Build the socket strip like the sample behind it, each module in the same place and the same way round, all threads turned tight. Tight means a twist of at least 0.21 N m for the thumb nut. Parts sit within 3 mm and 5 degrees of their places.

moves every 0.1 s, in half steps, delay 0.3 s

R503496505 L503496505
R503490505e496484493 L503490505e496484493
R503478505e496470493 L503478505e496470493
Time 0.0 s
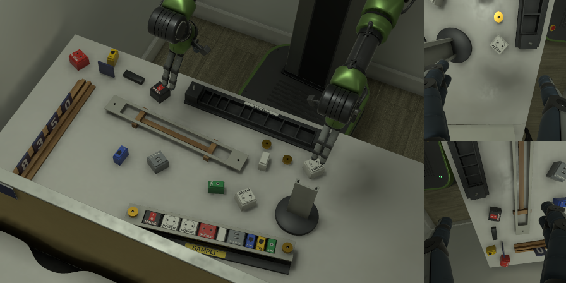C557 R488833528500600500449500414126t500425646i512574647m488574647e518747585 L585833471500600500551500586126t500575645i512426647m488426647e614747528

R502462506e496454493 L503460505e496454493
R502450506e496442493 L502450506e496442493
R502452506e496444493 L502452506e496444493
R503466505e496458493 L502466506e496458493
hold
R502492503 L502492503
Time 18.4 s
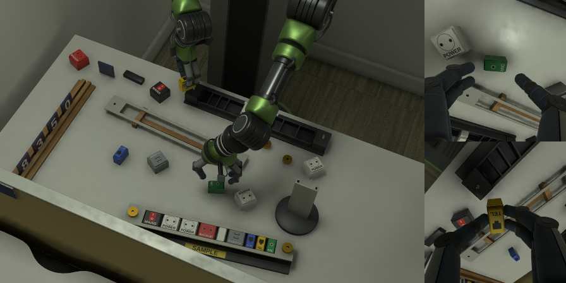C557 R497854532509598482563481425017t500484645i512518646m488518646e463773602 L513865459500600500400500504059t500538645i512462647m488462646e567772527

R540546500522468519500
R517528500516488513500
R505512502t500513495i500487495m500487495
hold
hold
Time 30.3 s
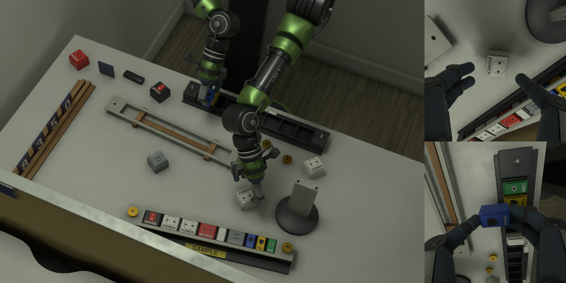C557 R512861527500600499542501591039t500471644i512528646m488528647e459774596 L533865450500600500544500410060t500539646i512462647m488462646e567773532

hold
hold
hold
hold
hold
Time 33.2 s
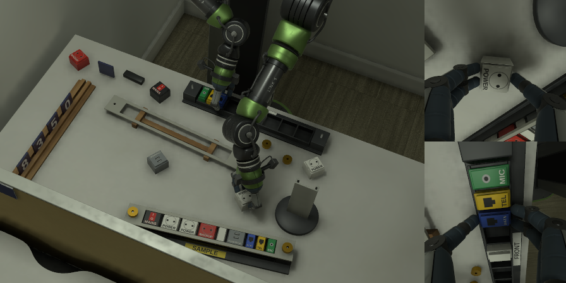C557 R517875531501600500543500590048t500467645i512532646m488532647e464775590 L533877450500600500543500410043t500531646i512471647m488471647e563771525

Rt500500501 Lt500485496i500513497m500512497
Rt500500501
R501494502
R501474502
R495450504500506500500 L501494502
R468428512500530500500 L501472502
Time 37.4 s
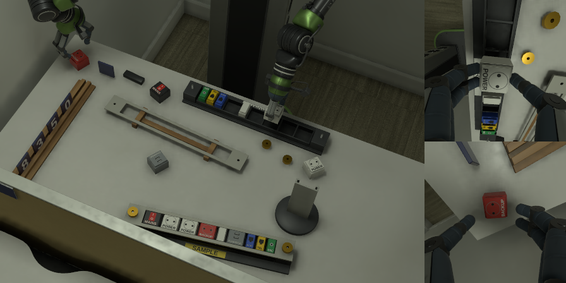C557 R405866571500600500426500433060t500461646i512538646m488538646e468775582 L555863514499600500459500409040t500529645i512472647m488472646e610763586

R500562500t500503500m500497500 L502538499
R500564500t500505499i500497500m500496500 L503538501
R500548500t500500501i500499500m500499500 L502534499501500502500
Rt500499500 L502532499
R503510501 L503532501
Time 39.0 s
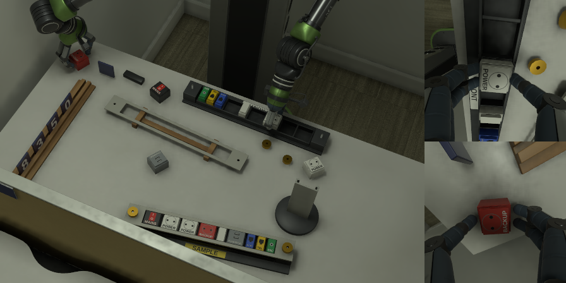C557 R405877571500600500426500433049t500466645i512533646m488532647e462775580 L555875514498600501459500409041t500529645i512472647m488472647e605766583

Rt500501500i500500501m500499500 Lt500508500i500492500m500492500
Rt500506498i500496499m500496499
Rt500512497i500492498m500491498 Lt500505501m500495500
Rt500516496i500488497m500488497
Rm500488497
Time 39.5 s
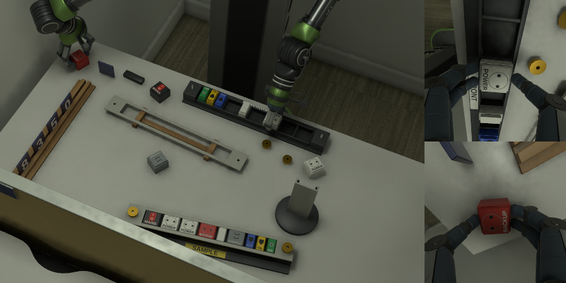C557 R405877571500600500426500433042t500470646i512530647m488529647e462775580 L555875514498600501459500409053t500535645i512465647m488465647e604766583

Rt500515496i500487497m500486497
hold
L502486499500496500500
L503466497500488500500
R500488500499502503500 L508452493502470499500
R500472500498502505500 L515452484502442499500
R503452501496500508500 L522456473501418497500
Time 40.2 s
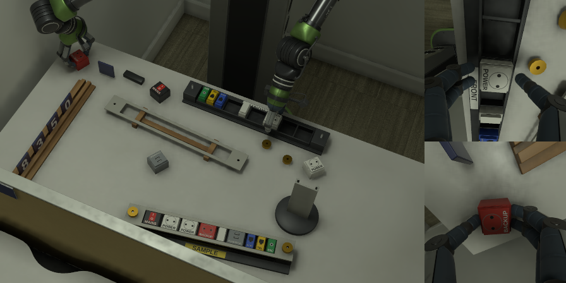C557 R405877571500600500426500433039t500472645i512529646m488528647e462775580 L555874514498600501460500408059t500539646i512462647m488462647e605765584

R514422497497492510500 L527468464499394498500
R531398491498478507500 L530478455499376498500
R569402474501450502500 L533488451499364498500
R609426460503420497500 L535494451499358496500
R642456447507396489500 L535498451500356496500
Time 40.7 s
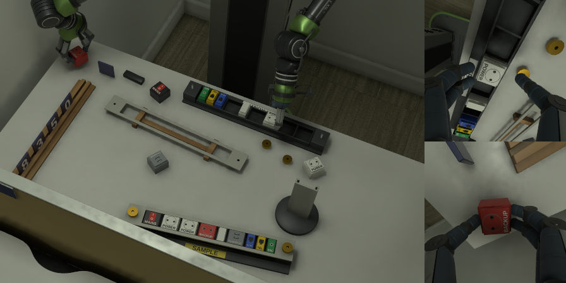C557 R406869571496600499427496432039t500472645i512529646m488528647e472776583 L558866510498600502505502400059t500539646i512462647m488462647e607766581

R659478441511382483500 L533500451500356496500
R659490441512382485500 L532500454503364497500
R653498445509386490500 L530500459503372497500
R644500451502392495500 L528498462503380497500
R634500454496398500500 L527498464501388497500
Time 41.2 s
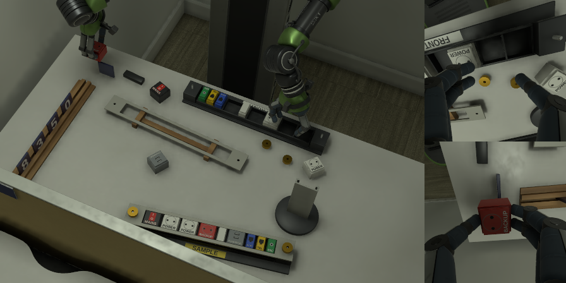C557 R429857562501600501476502403039t500472645i512529646m488528647e488774596 L565865500498600500584502445059t500539646i512462647m488462647e594772572

R630500458489402500500 L526498467501394497500
R629500456489404500500 L526500467500396500500
R631502456491404499500 L526500467500394500500
R635502450493402498500 L527500464496390501500
R644502446497394497500 L528500462494382502500
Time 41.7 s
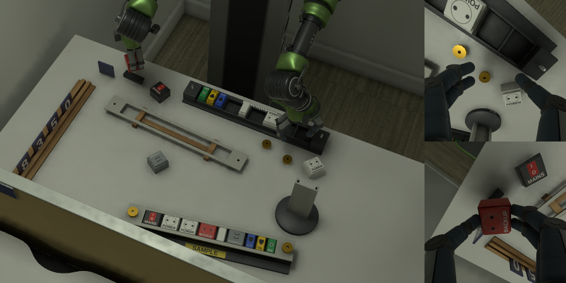C557 R456857552500600503545503411039t500472645i512529646m488528647e478770614 L570865493499600500598501521059t500539646i512462647m488462647e583775561

R656500442499386496500 L530500461491376505500
R668500440499378498500 L533500458489368506500
R676500439499374498500 L535498457491362505500
R678500438499372498500 L535500457496362506500
R679500437501372497500 L534498460500368506500
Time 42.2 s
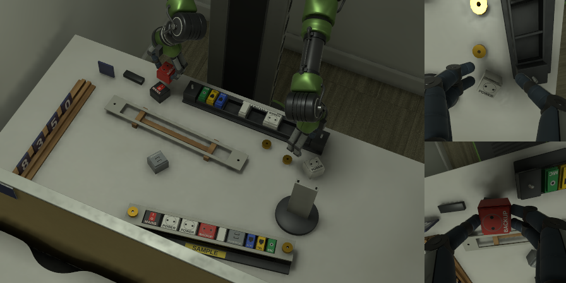C557 R482857541499600500592501461039t500472645i512529646m488528647e461772604 L575865486498600495554505584059t500539646i512462647m488462647e579776551

R679498437501370497500 L528498466508392505500
R678498438499372498500 L521498475517420504500
R669504439499374498500 L512498485516452503500
R658510443497382499500
R623526457499408498500
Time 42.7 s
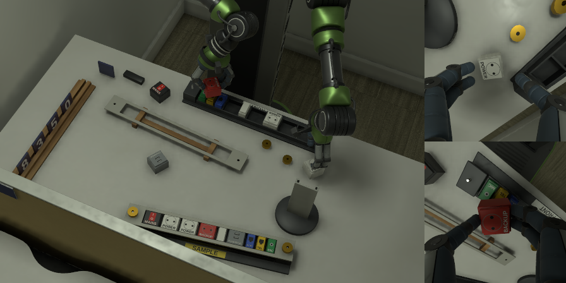C557 R516857529500600500590500544039t500472645i512529646m488528647e470775587 L582865477500600494472506596059t500539646i512462647m488462647e580775542

R581536472499438498500
R542534487499468498500
R518522496
hold
hold
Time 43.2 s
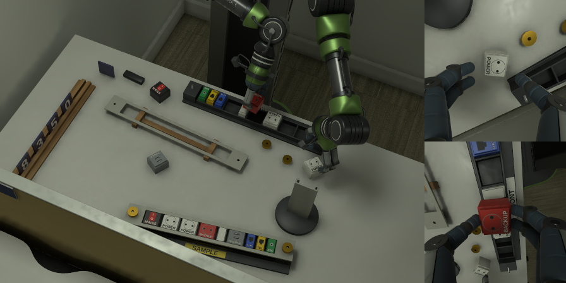C557 R542861519499600500544500590039t500472645i512529646m488528647e482775578 L583865476500600500458500591059t500539646i512462647m488462647e580775539

hold
hold
hold
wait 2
L499498503
R499498503
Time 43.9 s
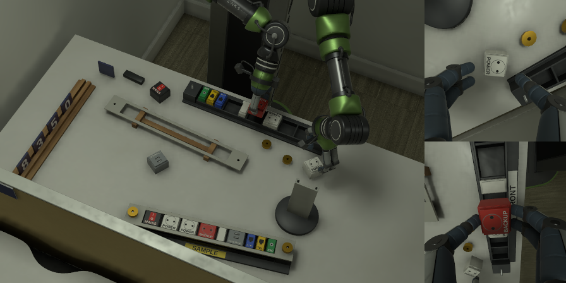C557 R543863519500600500541500591039t500472645i512529646m488528647e483775578 L583865476500600500458500591059t500539646i512462647m488462647e580775539

hold
L499498503
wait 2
R497514503 L497522503t500498500i500501500m500501500
R497530503 L497544503t500493499i500505499m500505499
R496538501499500498500 L497562503t500498500i500502500m500502500
R498538501 L498564501t500492498i500507499m500507499
R498534501 L499548503t500501500i500501500m500501500
R499532503
R499532503
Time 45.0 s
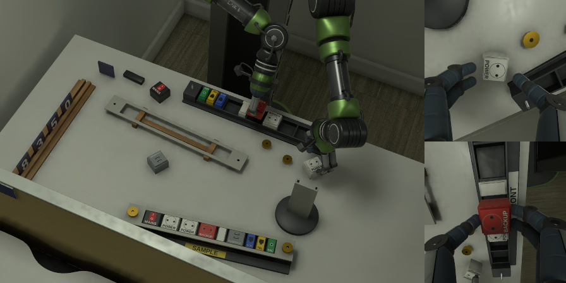C557 R543867519501600500541500591039t500472645i512529646m488528647e484775577 L582872476500600500458500591053t500535645i512465646m488465646e581774535

R500530504
R499522503
hold
hold
hold
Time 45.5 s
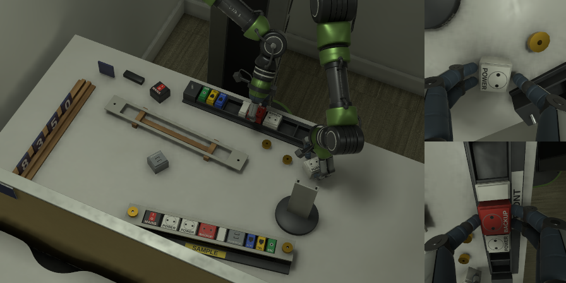C557 R543874519501600500541500591039t500472645i512529646m488528647e487774575 L582877476500600500458500591052t500535645i512466646m488466646e581774532

R497500503
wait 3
R499500503t500507498i500493498m500493498 Lt500495500i500505500m500504500
Rt500501500i500499500m500499500
Rt500499500i500502500m500502500 Lm500504500
Rt500498500i500503500m500503500 Lt500495500i500505500m500504500
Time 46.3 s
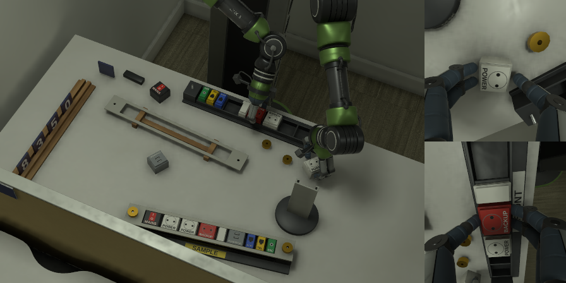C557 R543875519501600500541500591040t500472645i512529646m488528647e487774575 L582877476500600500458500591051t500534645i512467646m488467646e581774532

Rt500497500i500504500m500504500 Lt500495500m500504500
Rt500492500i500508500m500508500 Lt500499500i500500501m500500501
Rt500492500 Lt500495498i500504499m500504499
Ri500505500 Lt500489497i500509498m500509498
Lt500485496i500513497m500512497
Li500512497
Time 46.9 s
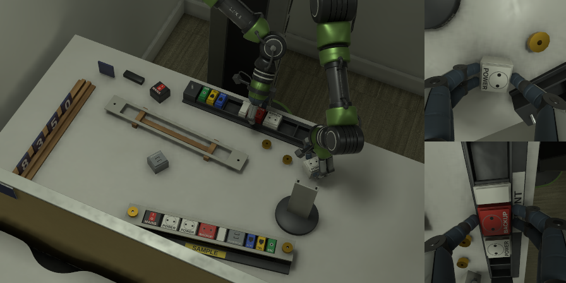C557 R543875519501600500541500591052t500465645i512535647m488535647e488774575 L582877476500600500458500591043t500530646i512470647m488470647e581774532

R498498501 Lt500485496i500513497m500512497
hold
R498486501500502500500
R496464500500508500500
R483448494500532500500 L499486503
R466442483500570500500 L499466503
R450452474500604500500 L495440504500488500500
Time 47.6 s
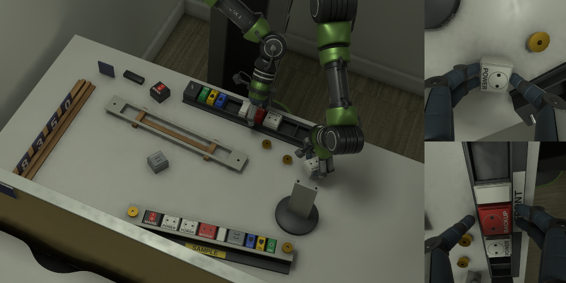C557 R543874519501600500541500591060t500461645i512538647m488538647e487774575 L582877476500600500458500591040t500528645i512472647m488471646e581774532

R439468467500628500500 L488418509500466500500
R434484465503638501500 L480418516500434500500
R429492464503644501500 L470434522500402500500
R431496464503646501500 L463458527503380501500
R429498464501646504500 L458476531504368500500
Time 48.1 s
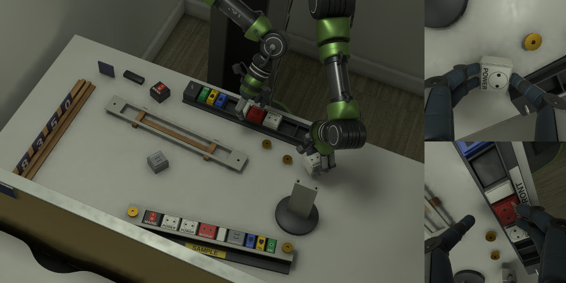C557 R536866514502600500583499556060t500461645i512538647m488538647e488774572 L582868476500600499450501586040t500528645i512472647m488471646e580775541

R429498464501646504500 L457488533511364500500
R428498463501644502500 L458494535518364497500
R428498463503644501500 L459496539530366493500
R428498463503644501500 L461498544540370487500
R428498463503646501500 L466498558542374480500
